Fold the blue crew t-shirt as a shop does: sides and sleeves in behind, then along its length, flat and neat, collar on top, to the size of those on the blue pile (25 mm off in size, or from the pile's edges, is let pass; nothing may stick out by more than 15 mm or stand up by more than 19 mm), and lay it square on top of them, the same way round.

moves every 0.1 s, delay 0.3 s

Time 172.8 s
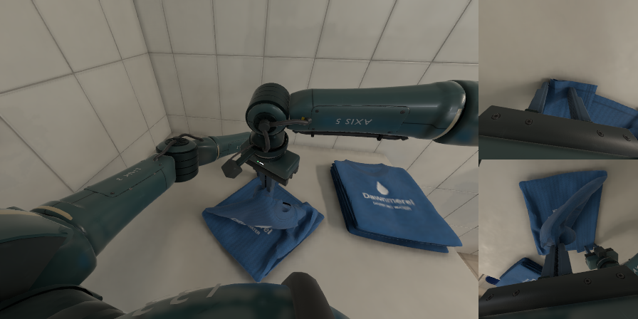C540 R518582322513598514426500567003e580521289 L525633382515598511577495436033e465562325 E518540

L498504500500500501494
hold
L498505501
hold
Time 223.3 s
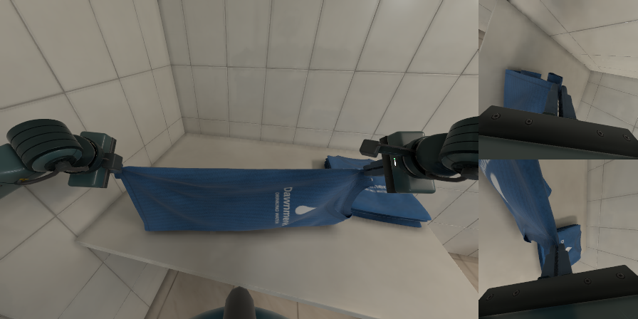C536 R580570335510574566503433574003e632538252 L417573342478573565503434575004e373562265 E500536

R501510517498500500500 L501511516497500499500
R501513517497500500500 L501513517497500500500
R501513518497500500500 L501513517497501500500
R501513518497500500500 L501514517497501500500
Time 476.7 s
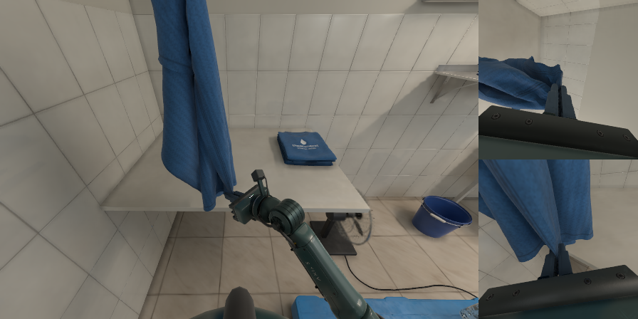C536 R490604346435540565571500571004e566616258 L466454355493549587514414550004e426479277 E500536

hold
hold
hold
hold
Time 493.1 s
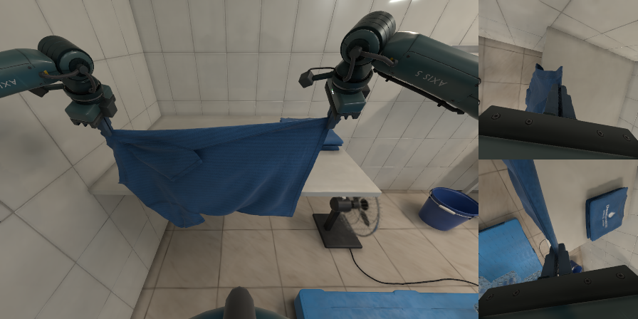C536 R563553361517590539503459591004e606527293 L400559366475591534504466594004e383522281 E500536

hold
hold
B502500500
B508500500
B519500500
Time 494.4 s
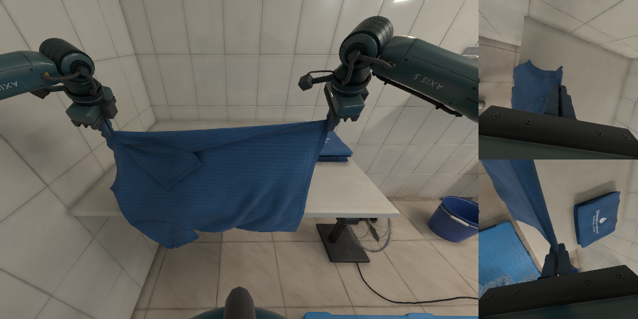C536 R563553362517590539503460591004e606528293 L401560366475591534504466594004e383522281 E500536

B558500499
B552500499
B544500499
B534500499
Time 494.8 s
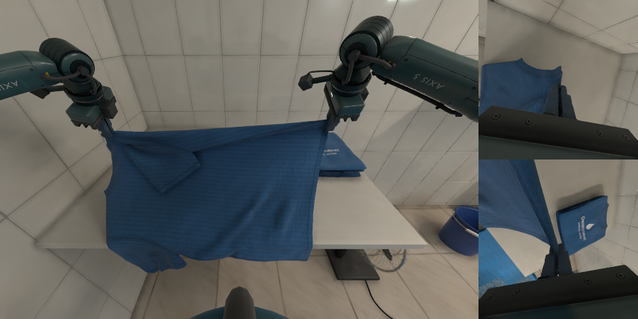C536 R563553362517591539503460592004e606528293 L401560366475591534504466594004e383522280 E500536

B523500499
B512500500
hold
hold
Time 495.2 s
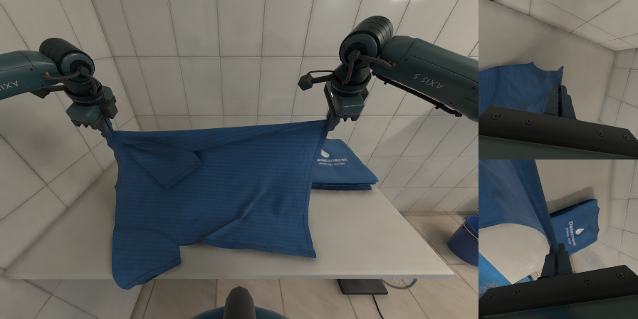C536 R563553362517591539503460592004e606528292 L401560366475591534504466594004e383522280 E500536

hold
hold
hold
hold
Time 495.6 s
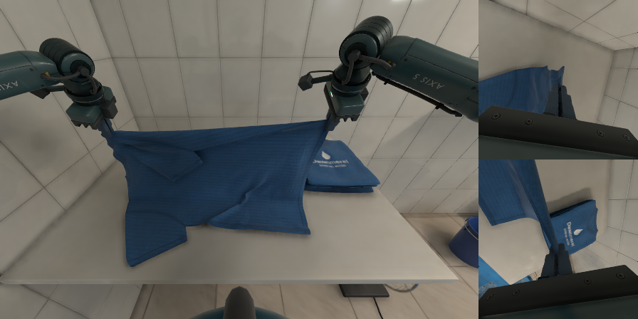C536 R563553362517590539503460591004e606528293 L401560366475591534504466594004e383522281 E500536

hold
R500500500
L500500500
hold
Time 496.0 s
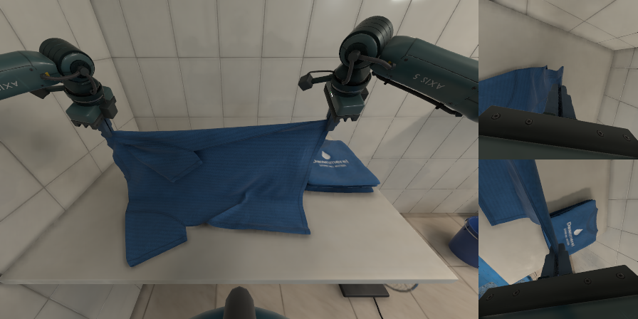C536 R563553362517590539503460591004e606528293 L401560366475591534504466594004e383522281 E500536

hold
hold
hold
hold
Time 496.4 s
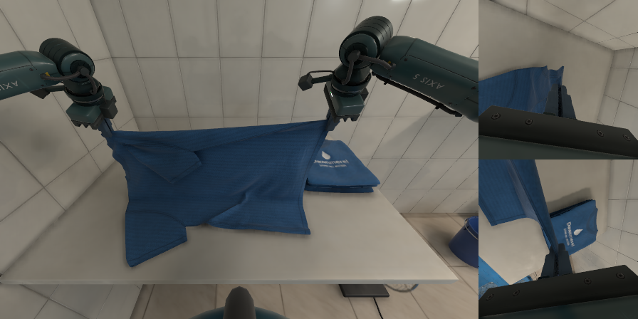C536 R563553362517590539503460591004e606528293 L401560366475591534504466594004e383522281 E500536

hold
hold
hold
hold
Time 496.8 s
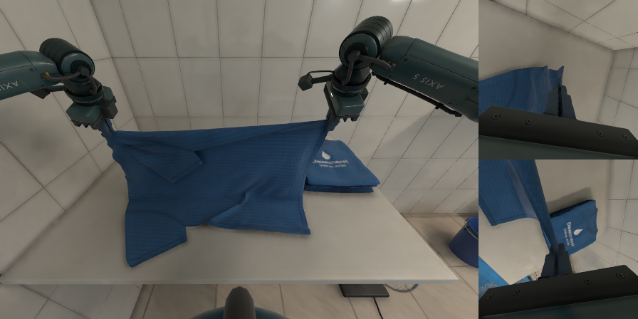C536 R563553362517590539503460591004e606528293 L401560366475591534504466594004e383522281 E500536

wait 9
R499501503 L499501503501500500500
R498502507501500500500 L498502506
R498503509 L497503508502500500500
R498503510501500500500 L497504509
R498503511502500500500 L497505510502499500500
R497503512 L498505511503499501500
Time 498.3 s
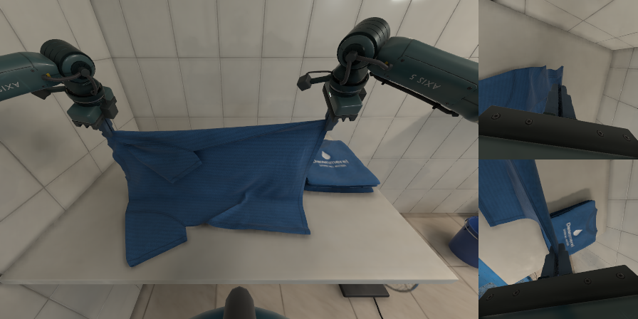C536 R562554364517590540503459591004e604528294 L400560368475590535504465593004e383523281 E500536

R497504512502499500500 L497505511503500501500
R498504513 L497505511503500500500
R497505514502500500500 L497506512503500500500
R497505514502500500500 L496507513503500500500
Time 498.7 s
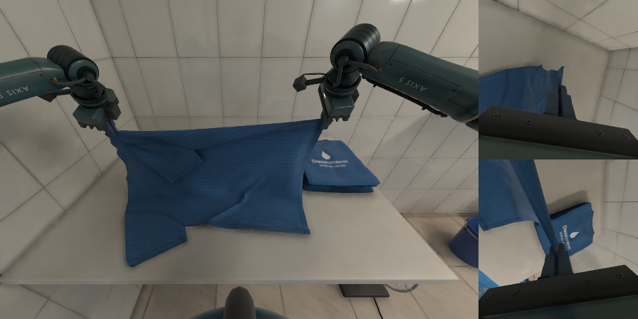C536 R561555369517589542503457590004e602529296 L399562372474589538503461592004e384524283 E500536

R497506514502500500500 L496507513504500500500
R497506514502500500500 L497507513504500500500
R497506515502500500500 L497508514503500500500
R497506515502500500500 L497508514503500499500
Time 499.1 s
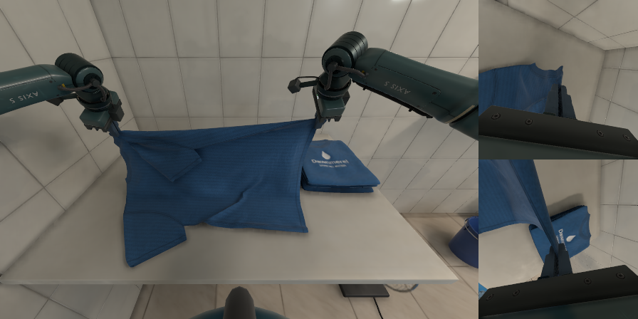C536 R560557375517588545503454589004e599530298 L397565378475587542503457590004e385526285 E500536

R497507515503500500500 L497509513503500499500
R498507514 L497509513504500500500
R498507514502500500500 L498509514504500500500
R497508514502499500500 L498509514503500500500
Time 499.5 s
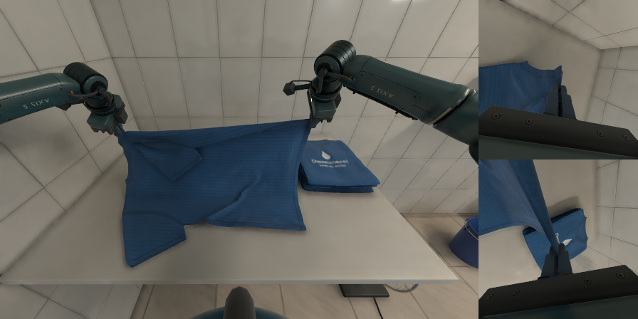C536 R558560381517586547503452587004e596531301 L396569384476585547503453588004e387528287 E500536

R497508514503499500500 L497509513503500500500
R498508514 L497510512503500500500
R498508513502500500500 L498510512503500499500
R498508512502500500500 L498511512503500499500
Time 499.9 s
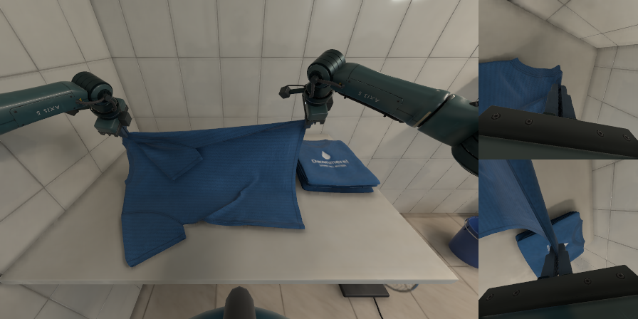C536 R557564388517585550503449586004e593533303 L395573390476583551503448586004e389530290 E500536

R498508512502500500500 L498510512503500500500
R499508512502500500500 L498510511503501500500
R499509511502500500500 L498510511503501500500
R498509510502500500500 L498510510503500499500
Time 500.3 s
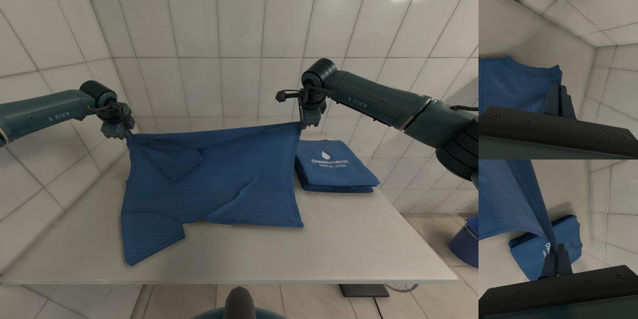C536 R556568393517583553503446584004e589535305 L394577395477581554502445583004e391533293 E500536

R499508510502500500500 L499509510
R499507509502500500500 L499509509502500500500
R499507508502500500500 L499509508503500500500
R499507507 L499508507
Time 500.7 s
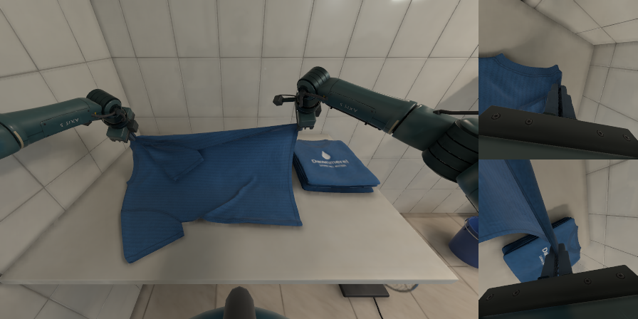C536 R555572398517582555503444583004e586537306 L394582400478579557502442581004e393536295 E500536

R499506507501500500500 L499507506501500500500
R500505506502500500500 L499505505501501500500
L499503503
R500500501 L500501501501500500500
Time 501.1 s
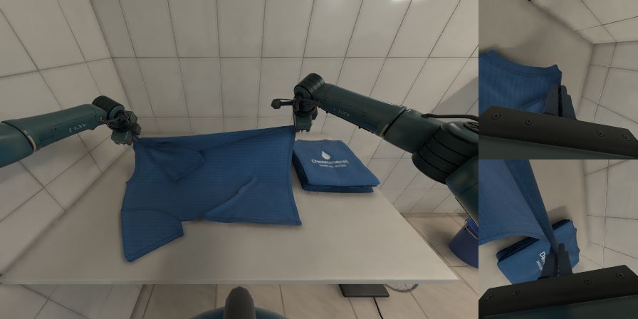C536 R555575402517581556503442582004e584538307 L393586403478577559503440580004e396539297 E500536

hold
hold
hold
hold
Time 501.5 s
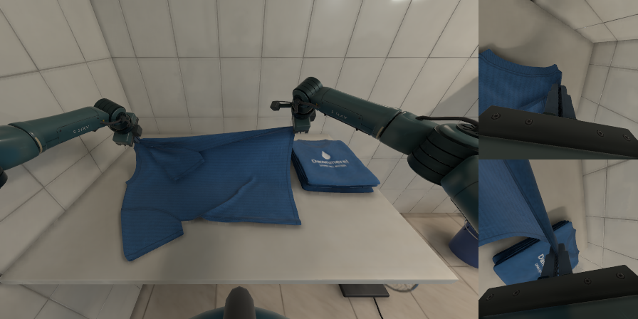C536 R555576403517580558503441581004e583539308 L393587404479577560503439579004e396539297 E500536

hold
hold
hold
hold
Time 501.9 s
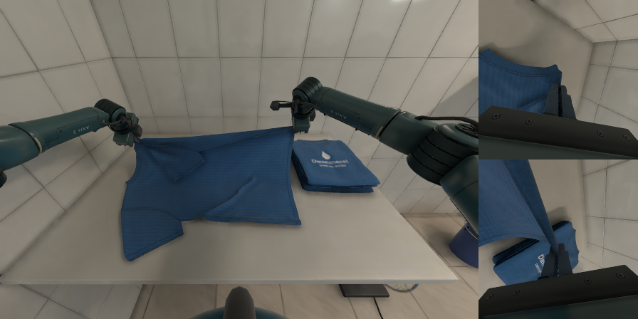C536 R555576403517580558503441581004e583539307 L393587404479577560503439579004e396539297 E500536

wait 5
R501500498 L500500499 B501500500
R501500496 L500500497 B503500500
R501500494 L500500494 B506500500
R501500492 L501500492 B508501501
R502500490 L501500491 B510501501
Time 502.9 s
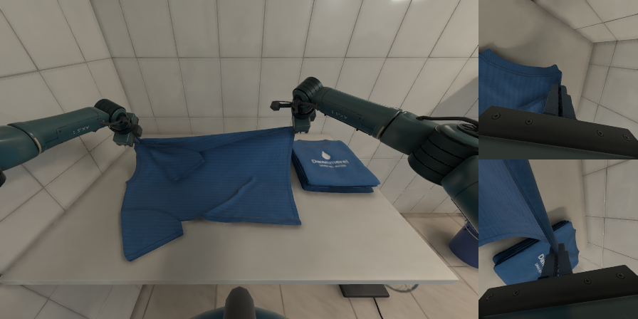C536 R555576402517580558503441581004e584539307 L393587404479577561503439579004e395539297 E500536

R502500488 L501500489 B512501501
R502500486 L501500488 B514501501
R502500486 L502500487 B514501501
R502500485 L502500486 B515501501
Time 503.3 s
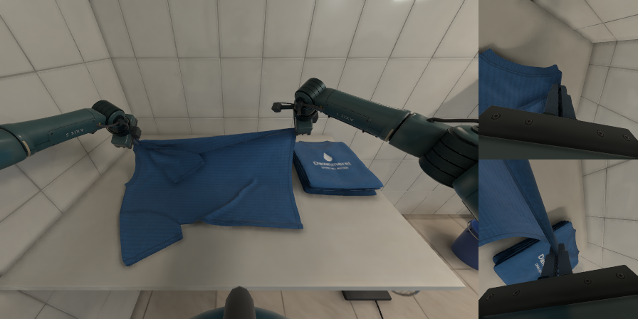C536 R556576398517580558503441581004e589539305 L394587400479577561503439579004e391538293 E500536

R503500485 L501499486 B515501501
R503500485 L501500486e490496489 B515501501
R502500486 L502500487e491495489 B514501501
R502499487 L501499488 B513500500
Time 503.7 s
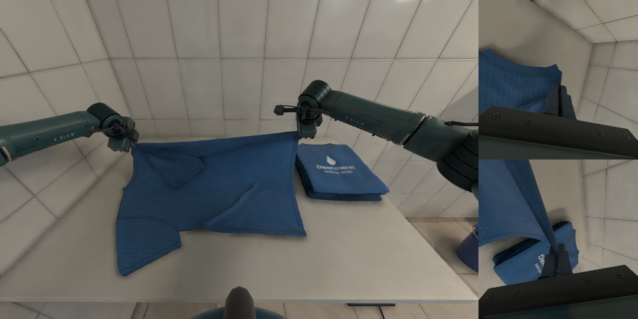C536 R556576391517580558503441581004e595539302 L395587394479577561503439579004e386537289 E500536

R502500488 L501500489 B512500500
R502500490 L501500491500501500500 B510501501
R501500492 L501500493 B508501501
R500499494 L500500494 B506500500
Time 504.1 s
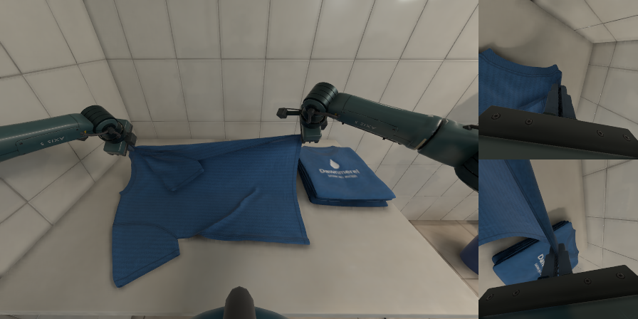C536 R557576385517580558503441581004e599539300 L396587388479577560503439579004e383536285 E500536

R501500496500501500500 L501499496 B504500500
hold
hold
hold
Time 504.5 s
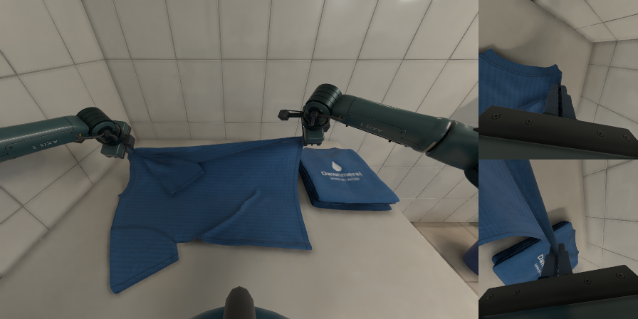C536 R558576383517580558504441581004e600539299 L396587385479577561504439579004e381536283 E500536

hold
hold
L500500500
hold
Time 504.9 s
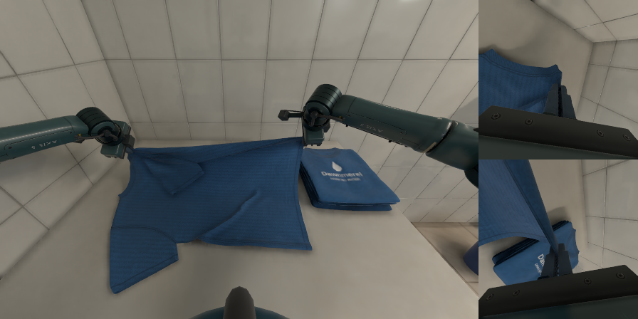C536 R558576383517580557504441581004e600539299 L396587385479577561504439579004e381536283 E500536

R500500500
R500502502 L500502501
R500504504 L499504503
R500505505 L499507504499500500500
R499506506 L499508504
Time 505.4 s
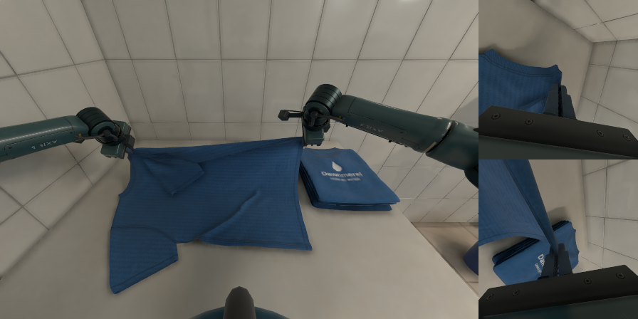C536 R558576383517580557504441581004e600539299 L396587385479577561504439579004e381536283 E500536

R499507507 L500508505
R500508507 L499509505499500500500
R500508507 L499510505
R500509507 L499510506499499500500
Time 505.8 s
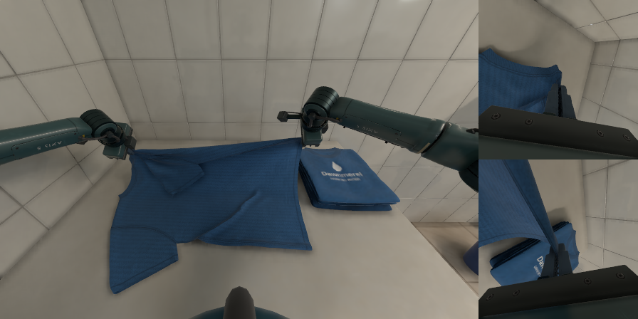C536 R557578385517580557504441581004e599540300 L396590387479578560504440580004e383537285 E500536

R499509507 L500510507
R499510507 L500511507499500500500
R500511506 L500512507
R500511506 L499512507499500500500
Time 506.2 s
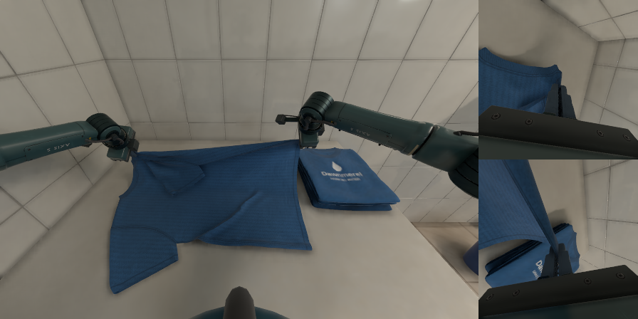C536 R557582388518580557504441581004e597542301 L396594390479579558503441581004e385539288 E500536

R499510506 L500512508498500501500
R500511505 L500512508
R501512505 L500512508499500500500
R500512505501500500500 L499512509498500500500
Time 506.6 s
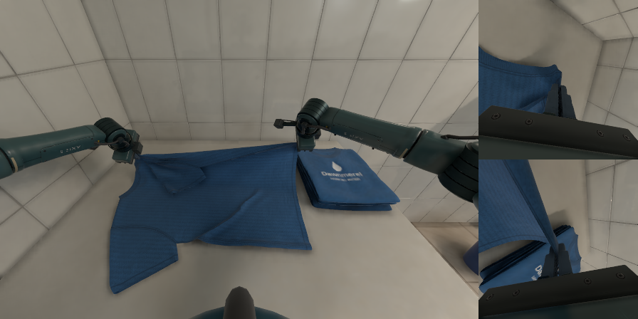C536 R557587391517580557504441581004e595544302 L396599393479580557503443582004e389542291 E500536

R500511504502499500500 L500512509498500500500
R500512504 L500512508498500500500
R500512503502500500500 L500511508
R499512501 L500511508499499500500
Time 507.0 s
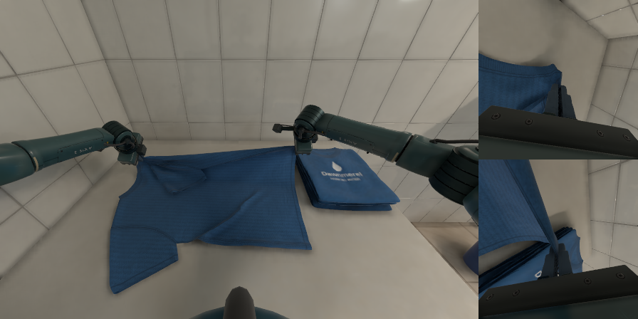C536 R557592393517579558504441580004e594547303 L396605397479582554504445584004e394545296 E500536

R500512499502500500500 L500510507499499500500
R500511498502500500500 L499509506
R500511497502501499500 L499508506499499500500
R499511496503501499500 L500507506498499500500
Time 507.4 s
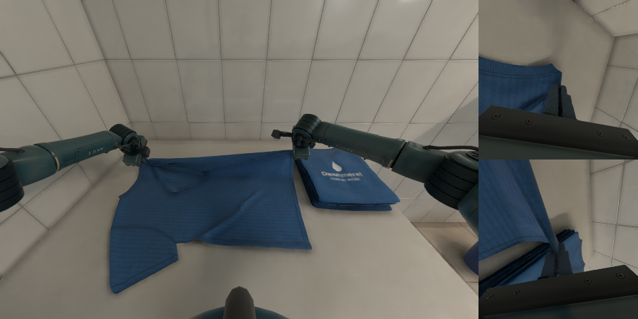C536 R557597394517578560503439579004e593550303 L396610400479583552503447585004e399548299 E500536

R499511495503501499500 L500507505499499500500
R500509494502501499500 L500506504499499499500
R499508494502500499500 L500505503499499499500
R500508495502501499500 L500505503
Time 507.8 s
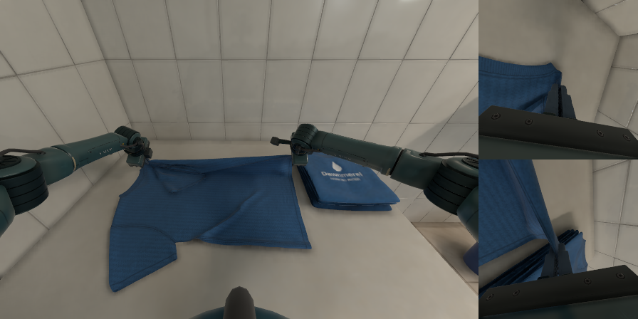C536 R556602393519576563504436576004e594552302 L396613403479584550502449586004e405551302 E500536

R500505497 L499503502500499500500
L500501501
hold
R500500500
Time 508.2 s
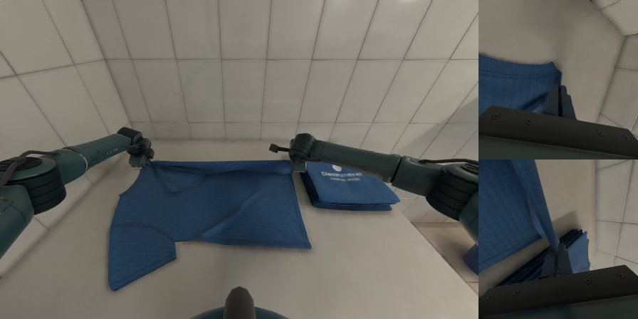C536 R556606391521573565504433575004e595554301 L396616404479585549501450587004e409553304 E500536

hold
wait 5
R501497503499500500500
R501495506497500500500
R501493508496500500500
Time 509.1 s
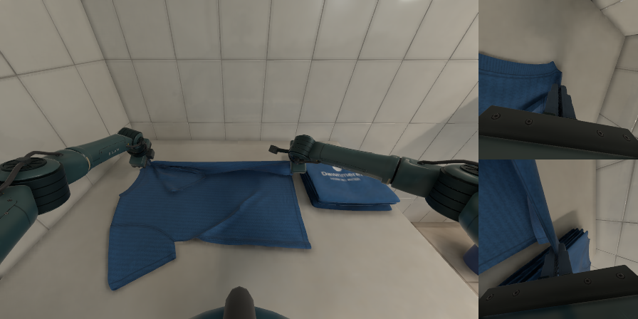C536 R556606390521574565504433575004e595554301 L396616404479585549500450587004e409553304 E500536

R501493508496499500500
R500494509496499500500
R500495509496500499500
R500495510496500499500
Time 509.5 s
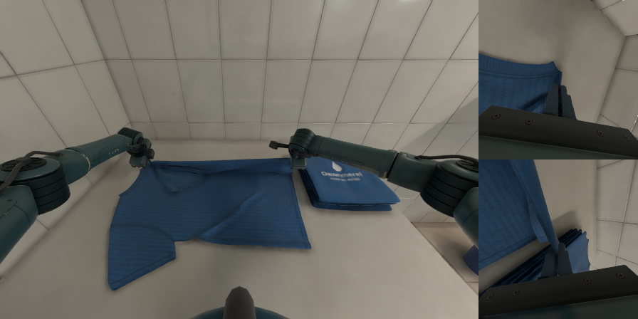C536 R557604394520577560504438578004e592552303 L396616404479585549500450587004e409553304 E500536

R501496511497500500500
R500498512497500500500
R500499513497500500500
R500499514497500500500
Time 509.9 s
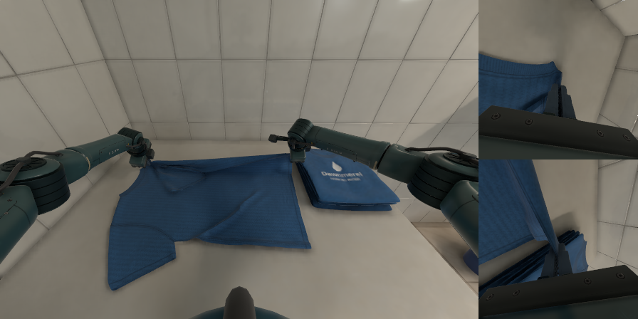C536 R557602398521580556503443582004e587551306 L396616404479585549500450587004e409553304 E500536

R500500512498500500500
R499501506
R498503498502500500500
R499506492504500499500
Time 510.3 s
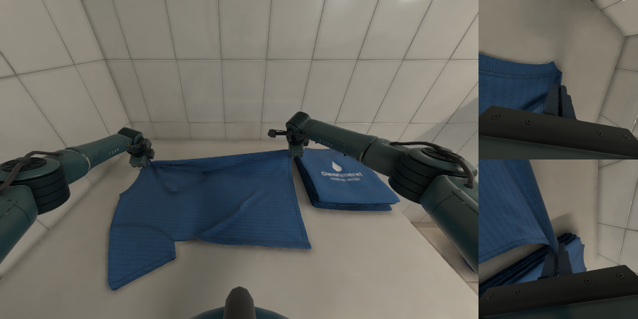C536 R557601404521583552504446584004e579550309 L396616404479585549500450587004e409553304 E500536

R499509488506500499500
R497510487506500499500
R497510487505501500500
R497509488504501500500
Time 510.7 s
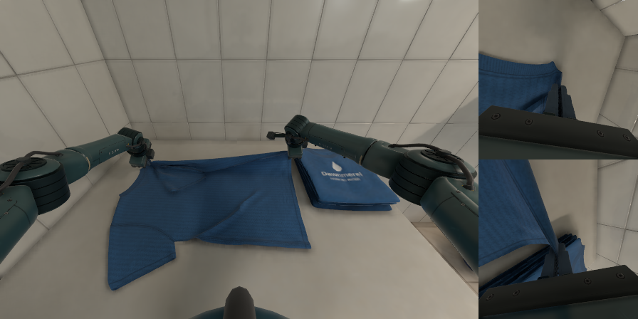C536 R556604401522580556503442581004e583552307 L396616404479585549500450587004e409553304 E500536

R498510489504501499500
R498510490504501499500
R498509491503501500500
R497508492503501500500
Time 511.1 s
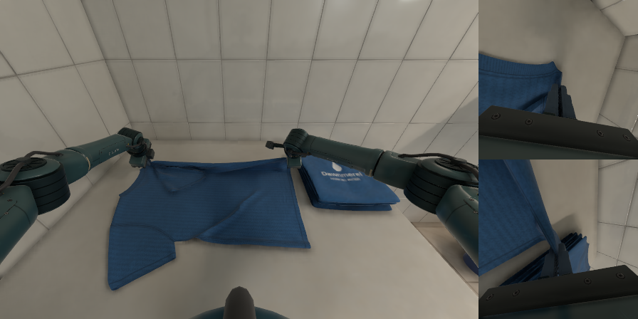C536 R555608396523575562504436577004e588554305 L396616404479585549500450587004e409553304 E500536

R498509491503501499500
R498510492502502499500
R498509493502502500500
R498509493502501500500
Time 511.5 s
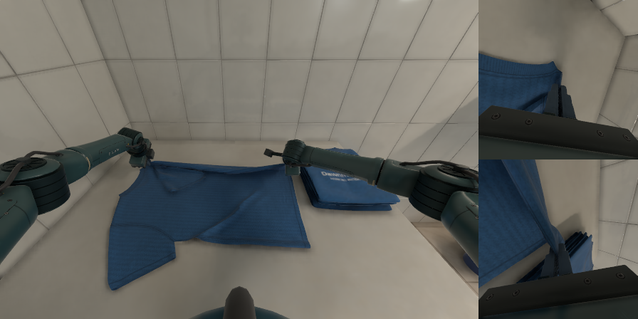C536 R554612392525572565504432574004e590557303 L396616404479585549500450587004e409553304 E500536

R499509493
R498508494501501500500
R498508495502501500500
R498508496
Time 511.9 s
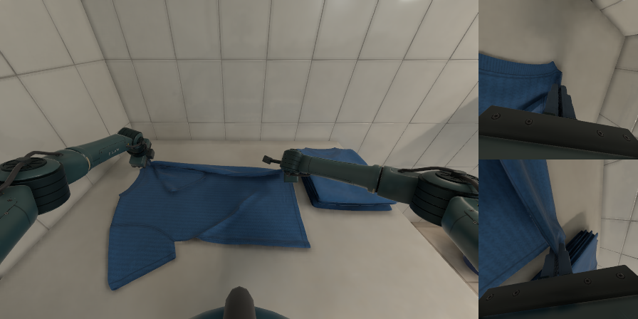C536 R553616389526570566506431572004e591559302 L396616404479585549500450587004e409553304 E500536

R499507496501501500500
hold
R499501499
hold
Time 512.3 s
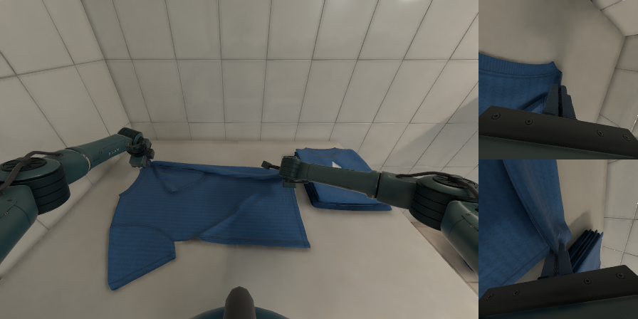C536 R552619387527569567507429570004e591561302 L396616404479585549500450587004e409553304 E500536

hold
R500500500500500500510
R500500500500500500515
hold
R500500499500500500510
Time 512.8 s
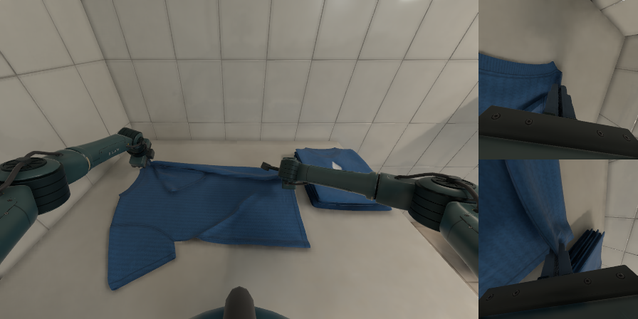C536 R552620386527569567507429570007e591561302 L396616404479585549500450587004e409553304 E500536

R500500498
R501499498500500500506
R500499498
R500499497500500500506
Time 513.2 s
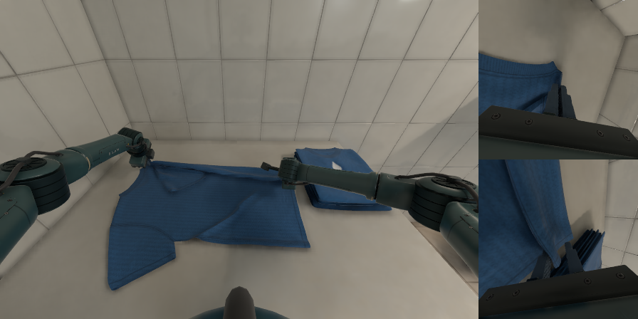C536 R552620386527569567507429570026e591561302 L396616404479585549500450587004e409553304 E500536

R500499496
R500498495500500500506
R500497493499500500500
R501496490498500501506
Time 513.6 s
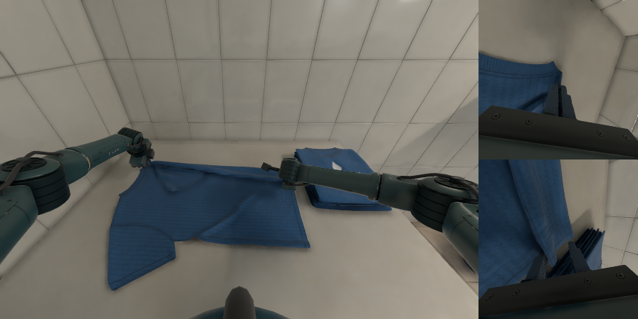C536 R552619385527569567507429570038e592561301 L396616404479585549500450587004e409553304 E500536

R501495490
R500494492498499501500
R499492496497499501500
R500490499496499501500
